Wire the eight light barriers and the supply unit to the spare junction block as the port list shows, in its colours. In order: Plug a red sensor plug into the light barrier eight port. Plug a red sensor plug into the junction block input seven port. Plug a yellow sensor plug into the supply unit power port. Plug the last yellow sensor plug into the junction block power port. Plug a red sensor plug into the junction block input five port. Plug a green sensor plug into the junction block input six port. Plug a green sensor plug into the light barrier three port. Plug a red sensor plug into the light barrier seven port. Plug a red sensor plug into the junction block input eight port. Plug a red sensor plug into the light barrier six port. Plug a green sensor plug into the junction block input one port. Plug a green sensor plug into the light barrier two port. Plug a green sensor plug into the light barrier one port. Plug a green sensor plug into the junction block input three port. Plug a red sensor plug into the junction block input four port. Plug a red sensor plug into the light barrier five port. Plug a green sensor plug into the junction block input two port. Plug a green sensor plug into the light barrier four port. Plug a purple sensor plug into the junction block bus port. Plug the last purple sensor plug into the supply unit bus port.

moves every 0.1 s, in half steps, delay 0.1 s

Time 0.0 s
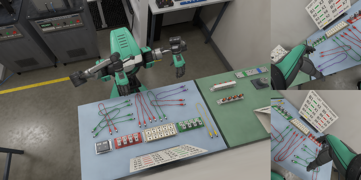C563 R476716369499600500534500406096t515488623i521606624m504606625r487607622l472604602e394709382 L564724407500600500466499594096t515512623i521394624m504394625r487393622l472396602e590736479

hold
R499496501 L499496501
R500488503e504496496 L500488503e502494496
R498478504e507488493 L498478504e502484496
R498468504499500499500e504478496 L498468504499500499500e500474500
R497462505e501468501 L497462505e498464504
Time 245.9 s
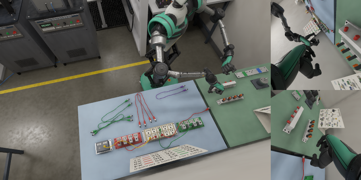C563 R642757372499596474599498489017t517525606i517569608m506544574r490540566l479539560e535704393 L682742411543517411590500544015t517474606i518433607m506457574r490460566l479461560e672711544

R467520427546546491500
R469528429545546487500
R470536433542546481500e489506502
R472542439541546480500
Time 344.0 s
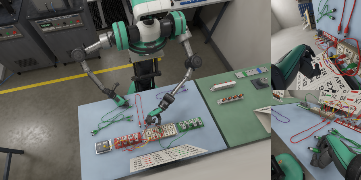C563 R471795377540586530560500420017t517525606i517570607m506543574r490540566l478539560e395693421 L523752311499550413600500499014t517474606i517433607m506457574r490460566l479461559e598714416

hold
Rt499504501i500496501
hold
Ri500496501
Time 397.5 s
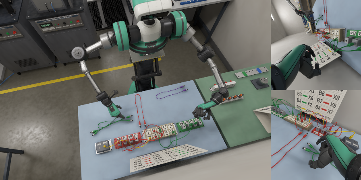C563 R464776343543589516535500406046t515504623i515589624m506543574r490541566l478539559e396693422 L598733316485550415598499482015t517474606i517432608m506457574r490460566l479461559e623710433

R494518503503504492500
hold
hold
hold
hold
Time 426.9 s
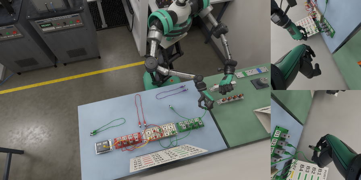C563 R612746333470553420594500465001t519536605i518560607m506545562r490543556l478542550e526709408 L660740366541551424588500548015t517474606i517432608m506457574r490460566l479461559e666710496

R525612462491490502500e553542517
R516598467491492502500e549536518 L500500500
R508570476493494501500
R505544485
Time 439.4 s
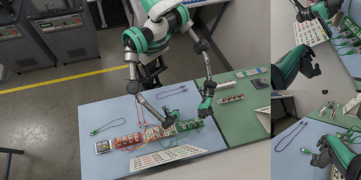C563 R560781347483586547594500534017t517524606i517570608m506544574r490540566l479539560e490716367 L614740322542550424588500548015t517474606i517432608m506457574r490460566l479461559e619711452

R495516518
R490528533500502500500
R486536542
R486540542500502500500e467512511
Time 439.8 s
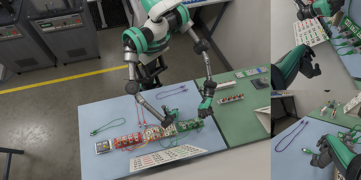C563 R559786352483586547594500533017t517524606i517570608m506544574r490540566l479539560e485719369 L614740322542550424588500548015t517474606i517432608m506457574r490460566l479461559e619711452

R489540536500504500500
R494538524
R497534511
R499524501
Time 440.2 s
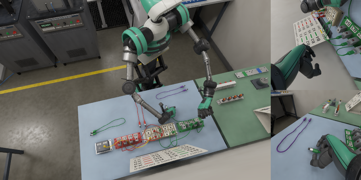C563 R557794358484586548595500532017t517524606i517570608m506544574r490540566l479539560e482721371 L613740322542550424588500548015t517474606i517432608m506457574r490460566l479461559e619711452

R500516500
Rt499500501
R499510501t499504501i500496501
hold
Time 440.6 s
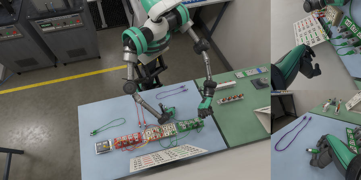C563 R557795358485587548595499532017t519524605i518569607m506544574r490540566l479539560e483722371 L613740322542550424588500548015t517474606i517432608m506457574r490460566l479461559e619711452

Rt499504501i500496501
Rt498503501i500496501
Ri500496501
Rt498503500i500495500
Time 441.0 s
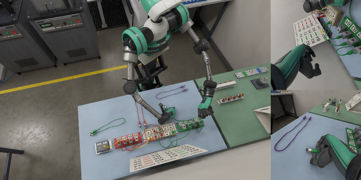C563 R558795358485587548595499532011t519528606i518565607m506543574r490540566l479539560e483722371 L614740322542550424588500548015t517474606i517432608m506457574r490460566l479461559e619711452

Rt498503500i500495500
Rt498504500i500495500
Ri500496501
Rt498503501i500496501
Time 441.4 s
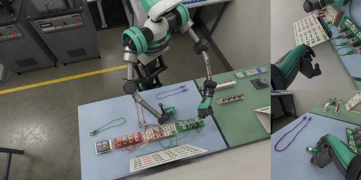C563 R558795358485587548595499532005t519531606i518560607m506543574r490540566l479539560e483722371 L613740322542550424588500548015t517474606i517432608m506457574r490460566l479461559e619711452

Rt499499500i500500501
Rt499505498i501495498m500500499r500500498l500500499
Rt500510496i502491495m500500497r500500497l501500497
Rt500513495i502488494r500500497
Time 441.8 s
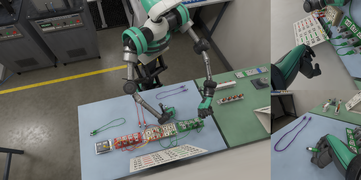C563 R558796358485587548595499532003t519533605i519558607m506543573r490540565l479539558e483722371 L614740322542550424588500548015t517474606i517432608m506457574r490460566l479461559e619711452

Rt500512495m500500497r500500497l501501497
Rt500512495m500500497r500500497l501501497
Rm500500497r500500497
Rm500500497r500500497l500500498
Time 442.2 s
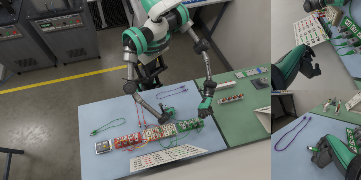C563 R557796358485587548595499532002t519534605i519558606m506543569r490540561l479540555e483722371 L613740322542550424588500548015t517474606i517432608m506457574r490460566l479461559e619711452

hold
R497508503m500500497r500501497l500500498
hold
Rm500500497l500501498
R497506503m500501498r499501498
R497502503
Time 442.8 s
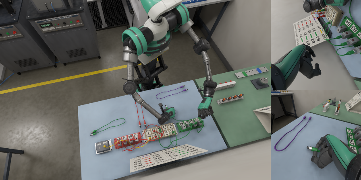C563 R557796358485587548595499532002t519534605i519558607m506544564r490541557l479541551e483722371 L614740322542550424588500548015t517474606i517432608m506457574r490460566l479461559e619711452

R497494503
R499482501
R500466500t500510495i502490495m500501499r500501499l500501500
R500452500t499506497i501493497l500501499
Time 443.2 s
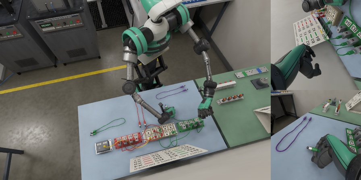C563 R557792358484586548595500532002t519534606i519558607m506545563r490542556l478541551e481721370 L614740322542550424588500548015t517474606i517432608m506457574r490460566l479461559e619711452

R499452501t500504498i501494498
R500460500r500501500
R500476500i501494497
hold
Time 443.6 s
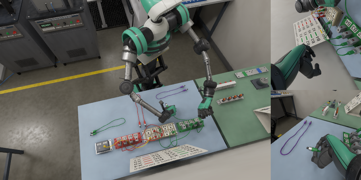C563 R557784358484587548595500532003t519534606i518558608m506545562r490543556l478542550e477718369 L614740322542550424588500548015t517474606i517432608m506457574r490460566l479461559e619711452

R500498500
hold
hold
R499490499493504498500 L492500512500496500500
R499478496486510496500 L480504529500494500500
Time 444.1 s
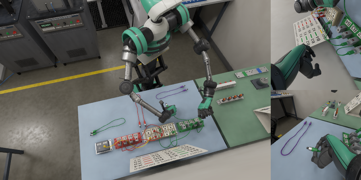C563 R557784358485587547595500531003t519534606i518558608m506545562r490543556l478542550e476718369 L613740323542550425587500549015t517474606i517432608m506457574r490460566l479461559e620711453

R495460488475520496500e435464496 L463510552500488500500
R492448483465528494500 L448512574500482500500
R489436470456536493500 L435514593500476500500
R487434461449542494500 L429516607499472499500
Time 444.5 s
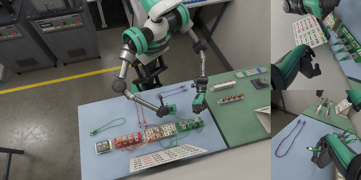C563 R556774353495596526599502512003t519534606i518558608m506545562r490543556l478542550e461709369 L604743337551551430581500558015t517474606i517432608m506457574r490460566l479461559e621723464

R486438448446544500500 L426516615499470499500
R486448440446544503500i501493496 L424518616500470500500
R488460430446544505500t500506497i502492495l500500501 L426520615500468500500
R487472426446544511500t500508496i502491494 L426520612500468500500
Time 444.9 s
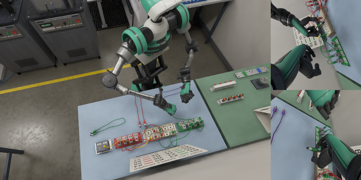C563 R554764339496599489598501480003t519534606i518558608m506545562r490543556l478542550e451699370 L589747361564550442567500574015t517474606i517432608m506457574r490460566l479461559e610739480

R487486420448544517500t500509495i502490494 L429516604500472500500
R486496416448544520500t501510495i502489494 L437514591501476499500
R489508416450546526500t501512494i502488493 L452512567501482499500
R492522419452546530500 L469510544501488499500
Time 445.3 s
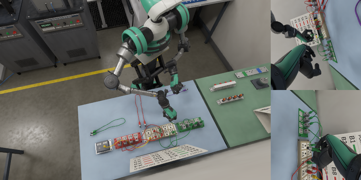C563 R550761321476588459587501451003t518534606i519558607m506545562r490543556l478542551e458705369 L576749380573550453554501584015t517474606i517432608m506457574r490460566l479461559e599747490

R496536423453546534500 L485506522501494499500
R495546429457546539500t501513494i503487494
R499552442462542539500
R501552456468538536500
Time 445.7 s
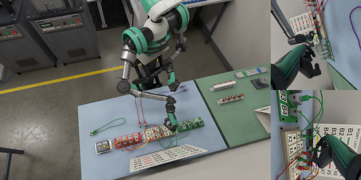C563 R548769306443563448568501426002t518534606i518557608m506545562r490543556l478542551e479716368 L575750383574550455552500586015t517474606i517432608m506457574r490460566l479461559e597748491

R502542472476528527500
R501528486485518519500
R497516494491510511500
Rl501500500
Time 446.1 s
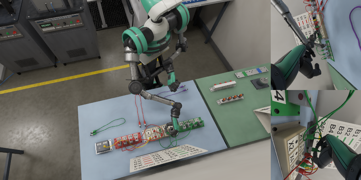C563 R548774302427548450556500417002t518534606i518557608m506545562r490543556l478542551e493721371 L575750383574550455552500586015t517474606i517432608m506457574r490460566l479461559e597748491

Rt500508496i502491496
Rt500506497i501493497
hold
hold
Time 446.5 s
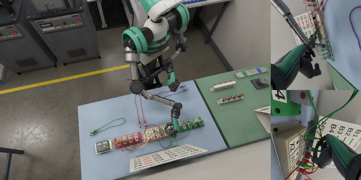C563 R548774302427547450556499417003t518533606i518558609m506545562r490543556l478542551e493721371 L575750383574550455552500586015t517474606i517432608m506457574r490460566l479461559e597748491

hold
R504504502499500499500
R508510503496500498500
R508512503495500497500
R504512502495500497500
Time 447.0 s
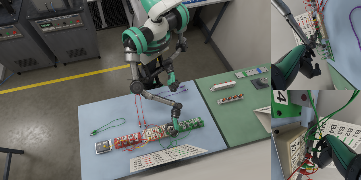C563 R549776302427547450556497417003t518533607i518558609m506545562r490543556l478542551e495722371 L575750383574550455552500586015t517474606i517432608m506457574r490460566l479461559e597748491

R501510501t500507497
hold
R499506501500500500500t501509496i502491495
R500508500t501510495i502489494
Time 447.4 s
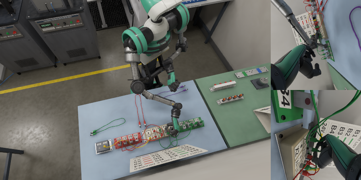C563 R550777302428547449556495417003t518533607i518558609m506545562r490543556l478542551e495722372 L575750383574550455552500586015t517474606i517432608m506457574r490460566l479461559e597748491

R497510500t501512494i502488493
R496510498t501513493i503487492
R494512500t501514493i503486492
R494514503
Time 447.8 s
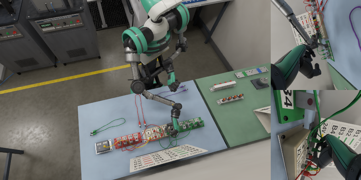C563 R549779302428547449556495417002t517534606i518557608m506545562r490543556l478542551e496723372 L575750383574550455552500586015t517474606i517432608m506457574r490460566l479461559e597748491

R494514503
hold
hold
hold
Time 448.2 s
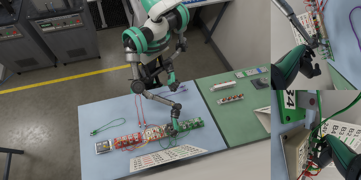C563 R549779302429547449556494417002t517534606i518558608m506545562r490543556l478542551e496723373 L575750383574550455552500586015t517474606i517432608m506457574r490460566l479461559e597748491

R497502500
R499498501e499494493
R499492501
R500488500
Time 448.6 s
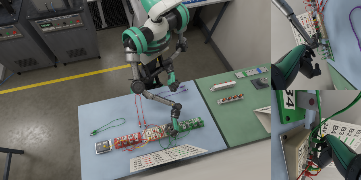C563 R549779302428548449556495417002t518534606i518557608m506545562r490543556l478542551e496722372 L575750383574550455552500586015t517474606i517432608m506457574r490460566l479461559e597749491

R500486500
R499488501
Rt501510495i502490495
Rt500506497i501493497
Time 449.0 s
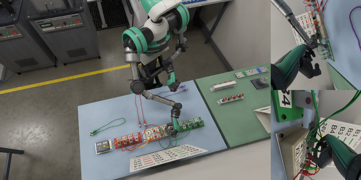C563 R549777302428547449556495417002t518534606i518557608m506545562r490543556l478542551e495722371 L575750383574550455552500586015t517474606i517432608m506457574r490460566l479461559e597749491

R501500499
hold
Rt501507497
hold
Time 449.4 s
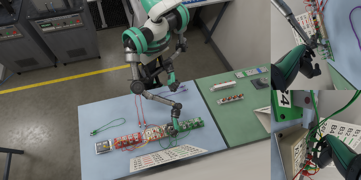C563 R549777302428547449556495417003t517533607i518558609m506545562r490543556l478542551e495722371 L575750383574550455552500586015t517474606i517432608m506457574r490460566l479461559e597749491

hold
R501498499
R504500499
R503504500
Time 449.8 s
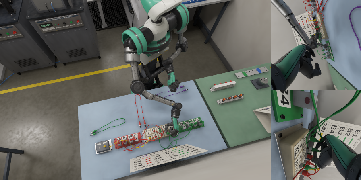C563 R549777302428547449556495417003t518533607i518558609m506545562r490543556l478542551e495722371 L575750383574550455552500586015t517474606i517432608m506457574r490460566l479461559e597749491

R500506500
R500506500
R500506500
R499508501
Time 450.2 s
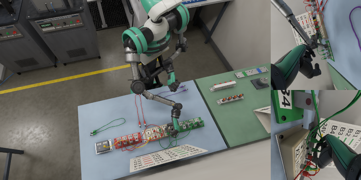C563 R550778302428547449556495417003t518533607i518558609m506545562r490543556l478542551e496722372 L575750383574550455552500586015t517474606i517432608m506457574r490460566l479461559e597749491

R496506501
R494508500t501508496i502492495
R493510498t501509496i502490495
R494512500t501510495i502489494
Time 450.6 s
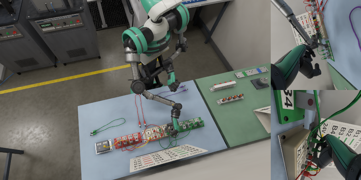C563 R550779302428547449556495417003t517533606i519558608m506545562r490543556l478542551e496722372 L575750383574550455552500586015t517474606i517432608m506457574r490460566l479461559e597749491

R496512501t501512495i502488494
Rt502513494i503487493
Rt502514493i503486492
hold
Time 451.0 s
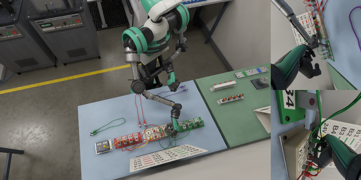C563 R550779302428547449556494417002t517534606i518558608m506545562r490543556l478542551e496723372 L575750383574550455552500586015t517474606i517432608m506457574r490460566l479461559e597749491

Rt503516491i504484490
R499502501499500501500t504521487i505479486
R499498501497500500500t504522487
hold
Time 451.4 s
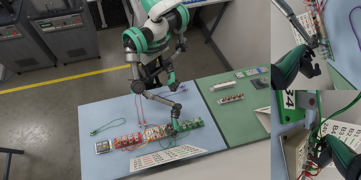C563 R550779302429547448556494417002t517534606i518557608m506545562r490543556l478542551e496723372 L575750383574550455552500586015t517474606i517432608m506457574r490460566l479461559e597749491

R497502500497500500500t503522486i505479486
R496506501t503519489i504482489
R494512503t502514492i503486492m500500499r500500499l500500499
R493520501t502516491i503484491
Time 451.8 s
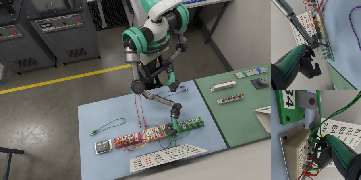C563 R549779302429547448556492417002t517534606i518557608m506545562r490543556l478542551e496723372 L575750383574550455552500586015t517474606i517432608m506457574r490460566l479461559e597749491

R491526502t503518490i504482489
R491532502t504520488i504480487m500500501
R491536502t505522486i505479485l500500501
R493530501
